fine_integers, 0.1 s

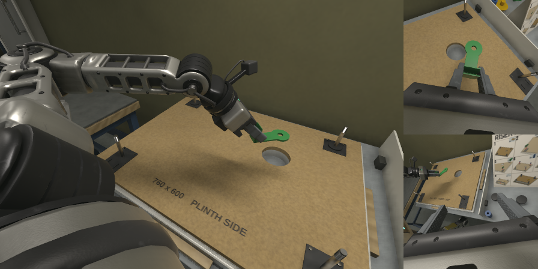R 297 -257 1137, 52 62 -58, 63 -74 -22, 110. L 427 252 961, 61 -36 -70, -50 -86 1, 29. Base. Head 50 38. Camera 96 66 1232, 51 60 -62, 77 -64 0
29713,-25698,113664,-23175,-7111,-10430,11000,42680,25250,96083,26275,-7089,10973,2939,0,0,0,8722,6637

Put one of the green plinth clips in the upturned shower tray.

29695,-25691,113675,-23179,-7108,-10445,11000,42684,25253,96085,26281,-7088,10970,11,1,1,1249,8716,6636
